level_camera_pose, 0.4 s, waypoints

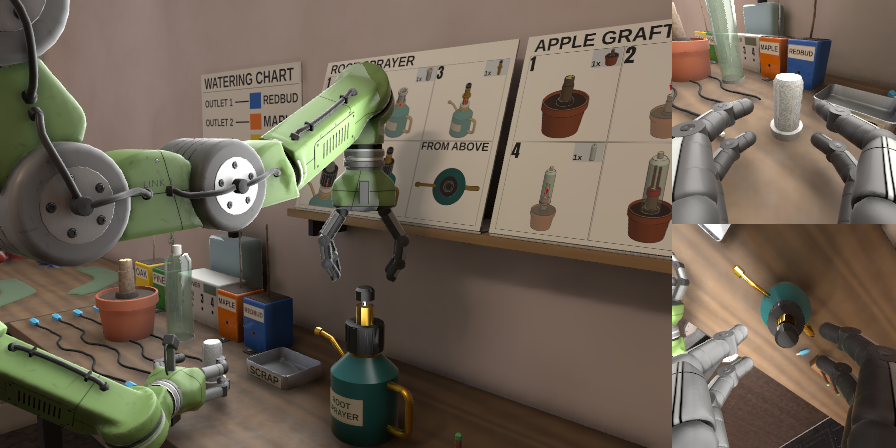R 40 196 855, 0 100 0, 100 0 -4, 67, tips 18 -42 147, 18 41 147, -18 41 147, -18 -41 147. L -238 406 975, 12 12 99, 99 0 -12, 58, tips 18 37 147, 18 -37 147, -18 -37 147, -18 37 147. Base. Camera 455, 0 15 99, 100 0 0
R510549464500600500600500496067t500500500i500500500m500500500r500500500 L440601494512512599599500488058t500500500i500500500m500500500r500500500 B500500500

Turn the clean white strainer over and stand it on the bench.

L443604505512512599599500488058
